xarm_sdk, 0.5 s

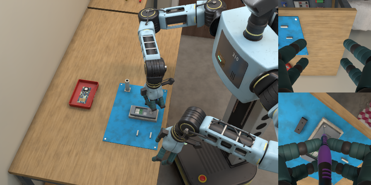R 415 -29 77, 1 2 -100, -11 99 2, 3, tips 18 -10 107, 19 9 107, -19 5 109, -19 -5 109. L 479 233 178, 31 -17 -94, 49 87 0, 58, tips 19 37 131, 19 -36 131, -19 -37 131, -19 36 131. Base. Camera 707 680 1135, -19 -59 -79, -95 31 0
right.set_servo_cartesian([414.7, -29.0, 76.8, 179.0, 0.5, -173.6])
right.set_gripper_position(22)
right.move_thumb(18.2, -9.8, 107.1)
right.move_index(18.6, 9.3, 107.5)
right.move_middle(-18.6, 4.7, 109.1)
right.move_ring(-18.6, -4.6, 109.3)
left.set_servo_cartesian([478.9, 232.7, 177.5, 179.9, 20.5, 150.7])
left.set_gripper_position(439)
left.move_thumb(18.6, 37.5, 131.4)
left.move_index(18.6, -36.4, 131.0)
left.move_middle(-18.6, -36.8, 131.1)
left.move_ring(-18.6, 36.5, 131.1)
base.move(0.0, 0.0, 0.0)

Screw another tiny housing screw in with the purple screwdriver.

right.set_servo_cartesian([419.6, -30.6, 80.8, 179.3, 0.9, -168.1])
right.set_gripper_position(0)
right.move_thumb(17.4, 0.2, 99.3)
right.move_index(26.6, -5.7, 93.4)
right.move_middle(-18.6, -12.7, 91.8)
right.move_ring(-18.6, 12.6, 91.9)
left.set_servo_cartesian([478.7, 232.7, 177.5, 179.8, 20.4, 150.7])
left.set_gripper_position(441)
left.move_thumb(18.5, 37.1, 131.6)
left.move_index(18.6, -36.8, 131.1)
left.move_middle(-18.6, -37.1, 131.1)
left.move_ring(-18.6, 36.8, 131.1)
